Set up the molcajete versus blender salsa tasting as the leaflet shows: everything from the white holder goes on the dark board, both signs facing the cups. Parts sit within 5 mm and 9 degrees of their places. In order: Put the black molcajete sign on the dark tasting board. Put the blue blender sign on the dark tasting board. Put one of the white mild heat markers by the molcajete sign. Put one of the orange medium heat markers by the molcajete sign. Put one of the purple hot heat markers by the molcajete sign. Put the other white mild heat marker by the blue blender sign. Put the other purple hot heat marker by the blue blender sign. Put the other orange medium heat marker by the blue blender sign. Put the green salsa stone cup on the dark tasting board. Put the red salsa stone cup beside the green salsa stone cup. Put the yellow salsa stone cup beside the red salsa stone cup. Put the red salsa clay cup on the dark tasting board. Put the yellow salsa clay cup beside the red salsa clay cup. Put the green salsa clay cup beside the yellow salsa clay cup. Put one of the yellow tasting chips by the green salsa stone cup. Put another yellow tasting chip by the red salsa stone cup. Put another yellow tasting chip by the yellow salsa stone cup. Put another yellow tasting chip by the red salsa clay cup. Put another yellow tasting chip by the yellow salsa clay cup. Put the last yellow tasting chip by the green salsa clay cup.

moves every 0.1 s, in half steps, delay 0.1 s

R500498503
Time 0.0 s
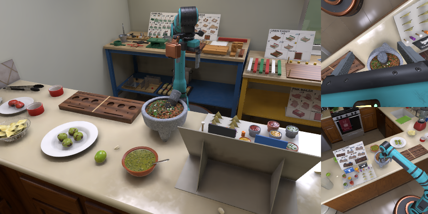C532 R529613525500600500574500432110

B503505500
B510515499
B519527499
B523534499
B521532499
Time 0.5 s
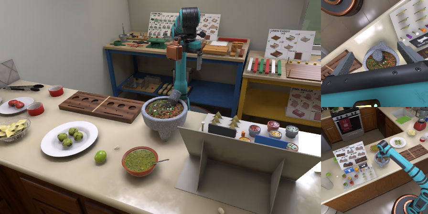C532 R530613516500600500574500432110

B514521499
hold
hold
hold
hold
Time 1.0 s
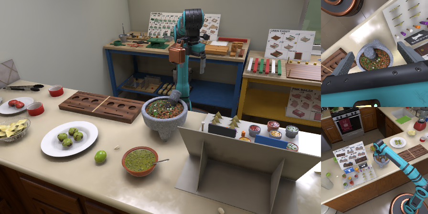C532 R532612508500600500573500432110

hold
hold
hold
R509504487500510500460
R518512466500520500460
R529520444500532500460
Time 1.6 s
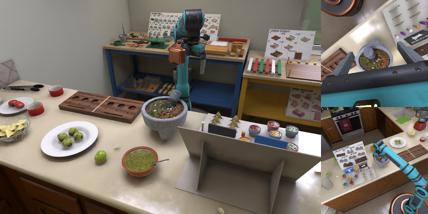C532 R533613507500600500573500431100

R534524432500540500460
R538524427500546500464
R538524427500548500500
R540524429498548499500
R537524432498548499500
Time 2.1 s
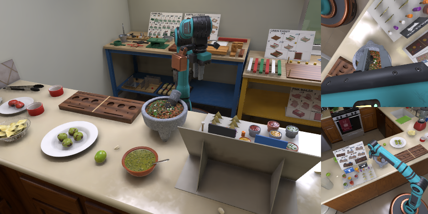C532 R539618493500600501551501414024

R537524432498548499500
R536524433500550500500
R536524433500550500500
R536524433500548500500
R536526433500548500500
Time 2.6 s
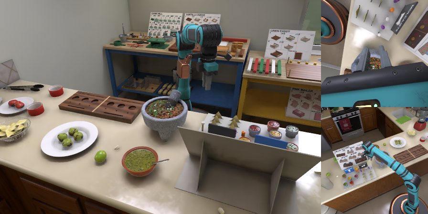C532 R547623478500600500519500402024

R537528432500548500500
R535532430500548500500
R537536429498548499500
R539544426498548499500
R539552426500548500500
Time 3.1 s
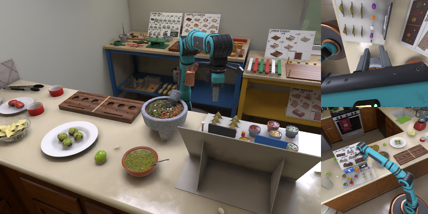C532 R554630464500600500484500401024

R536562433500542500500
R529566444499534502500
R518560466
R511548483498510499500
R504530495498504499500
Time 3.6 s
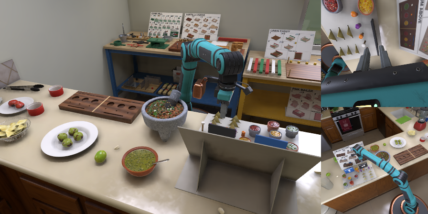C532 R561643450500600500458500409024

hold
hold
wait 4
R500494506
R500492506
hold
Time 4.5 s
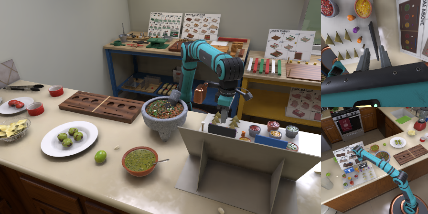C532 R562647449500600500456500410024

hold
hold
R495528506
R491558508
R491572508
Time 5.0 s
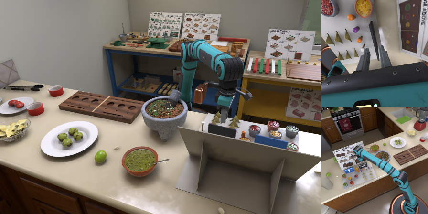C532 R561648450500600500456500410024

R495566506
R498560506
R499560504
R499552504
R500538503
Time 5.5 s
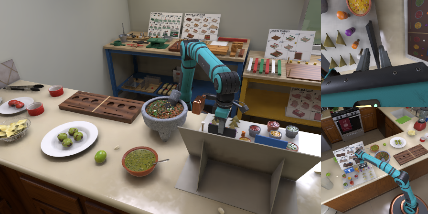C532 R560663450500600500456500410024

R500520503
hold
hold
hold
R500498500500500500476
R498498499
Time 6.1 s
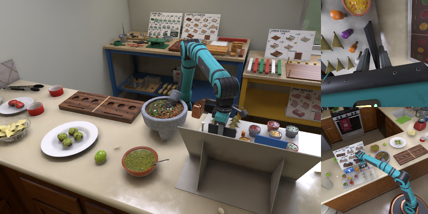C532 R560667451500600500456500410024

hold
hold
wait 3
R500494503
R500484503
R499468504
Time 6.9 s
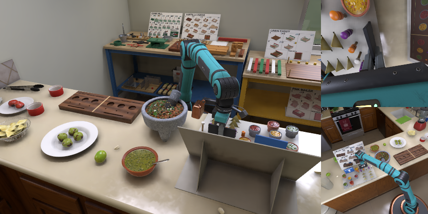C532 R560667450500600500456500410005

R495438506
R488412508
R473390516
R455380525
R437380533
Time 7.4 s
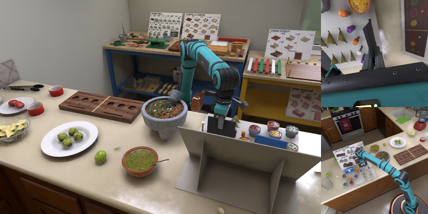C532 R559655451500600500456500410005

R422386539
R413396544502498501500
R402404548
R394418554
R386434558500498500500
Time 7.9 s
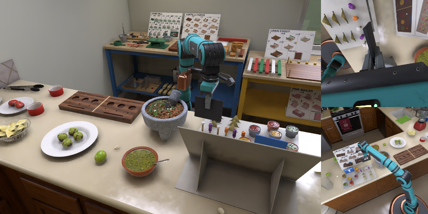C532 R543632458500600500457500410005

R379454562
R373472563500498500500
R372488564
R370498563499498502500
R371502566
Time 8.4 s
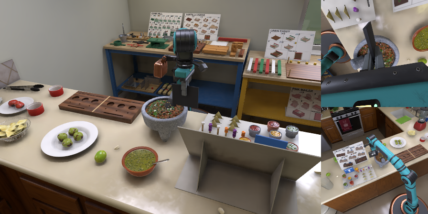C532 R519624470501600500458501409005

R371502566500498503500
R371500566500496503500
R369500565
R369496565
R369498565500498500500
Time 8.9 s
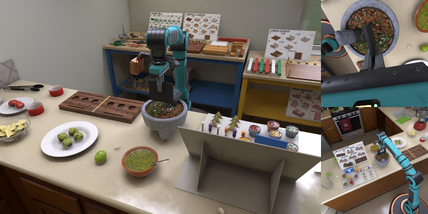C532 R492624482500600500460500408005

R369500565
R369504565
R371510566500498503500
R372520564500498503500
R374532561
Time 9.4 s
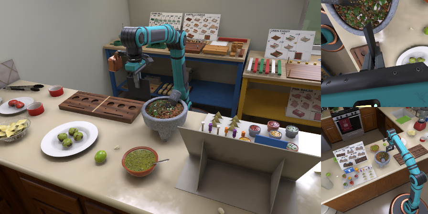C532 R465625495501600500461500408005

R377544561500498503500
R383558558
R387570556502498501500
R396582551500498500500
R404592545
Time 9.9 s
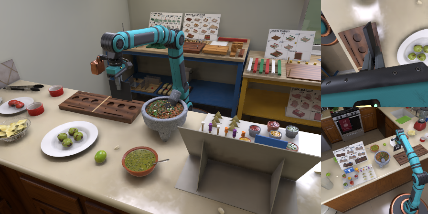C532 R441635507500600500462500407005

R425594536
R445590527
R470574517500498503500
R487554510
R497530503
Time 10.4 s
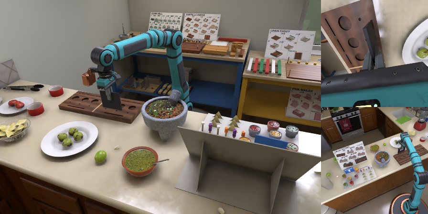C532 R426653514501600500463500407005

hold
R502504501
hold
hold
hold
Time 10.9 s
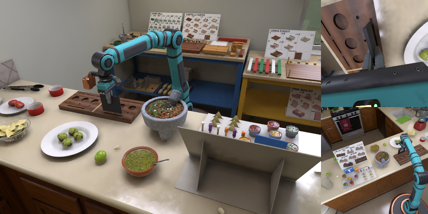C532 R425657514500600500464500407005

hold
hold
R503498500
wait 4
R504500498
R505502494
R506504492
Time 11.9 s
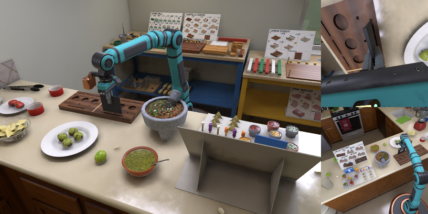C532 R425658514500600500464500407005

R505508494
R504510498
R503510500
R502506501
R500504500
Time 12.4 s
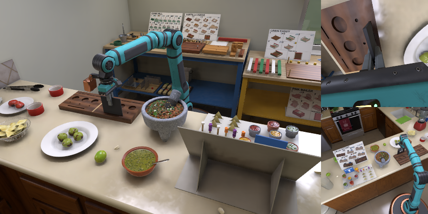C532 R426660512500600500464500407005

R500502497
R500502500
R502506501
R502508504
R502512504
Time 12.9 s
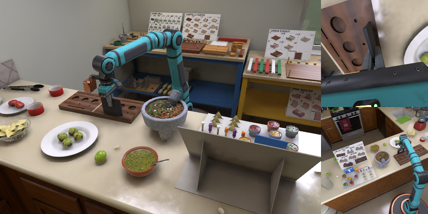C532 R426661512500600500464500407005

R502510501
R502508501
hold
hold
R500498503500500500519
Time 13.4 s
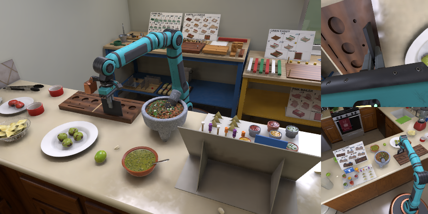C532 R426663512500600500464500407005

hold
hold
hold
hold
R502488501
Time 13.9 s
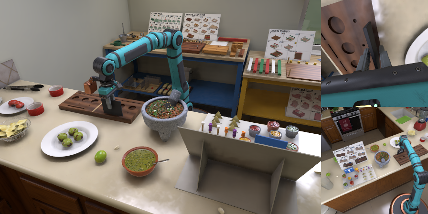C532 R426663512500600500464500407024

R502476501
R502452501
R502424501
R515404495
R536396486
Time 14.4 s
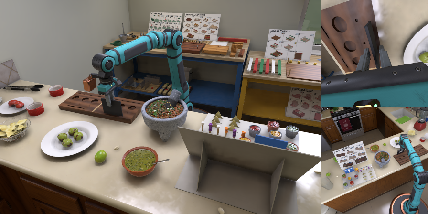C532 R426657512500600500464500407024

R566406472500502500500
R592424460
R614446450
R626466444
R631482441500502500500
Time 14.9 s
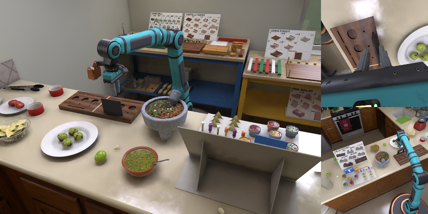C532 R439640506500600500463500407024

R633492439
R633498439
R633500439500502497500
R634502441
R631502441
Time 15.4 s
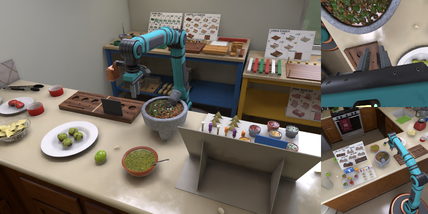C532 R466638494499600500462500408024

R631500441498502499500
R631498441
R633498439498502499500
R634498441
R634500441498502499500
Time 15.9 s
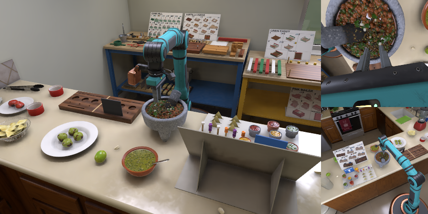C532 R493638481499600500461500408024

R631500441
R631500441
R631500441500502497500
R633500439
R633502439500502497500
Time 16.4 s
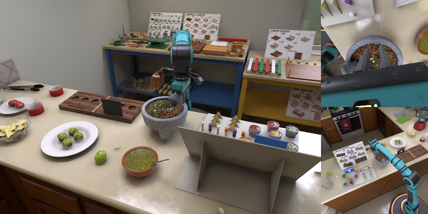C532 R520638468499600500460500408024

R631500441498502499500
R631500441
R631498441500502500500
R631498441
R631498441501502498500
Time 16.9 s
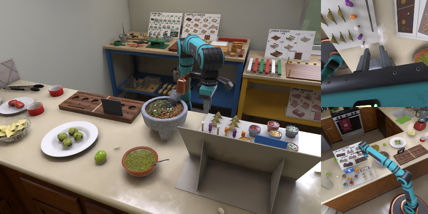C532 R547638456499600500458500409024

R631498441500502497500
R631498441
R631502441498502499500
R631508441
R630516443
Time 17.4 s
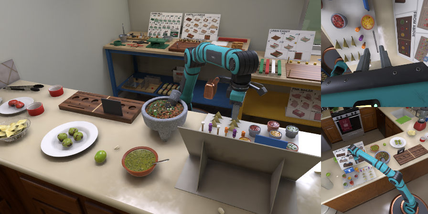C532 R574639443500600500457500410024

R629526444
R625540446498502499500
R607560454
R581582466
R547596482
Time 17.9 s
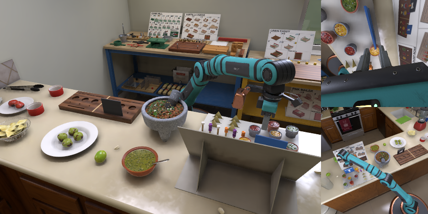C532 R600645431499600500456500410024

R522598493
R507584501
R502566501
R500542503
hold
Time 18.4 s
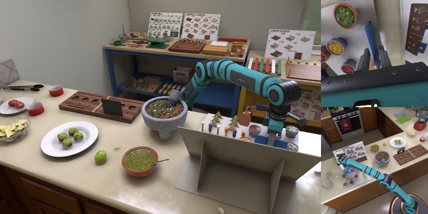C532 R606664428500600500456500410024

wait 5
R499496504
hold
hold
hold
R499496502500500500476
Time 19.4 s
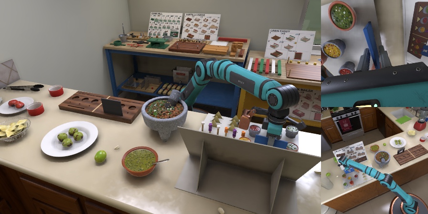C532 R605667428500600500456500410024

hold
hold
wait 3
R500492503
R500480503
R499462504
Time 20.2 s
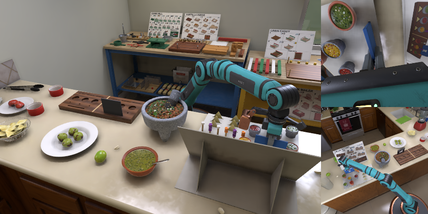C532 R605667428500600500456500410005

R496432505
R489406507
R470388511
R442388519
R410402529
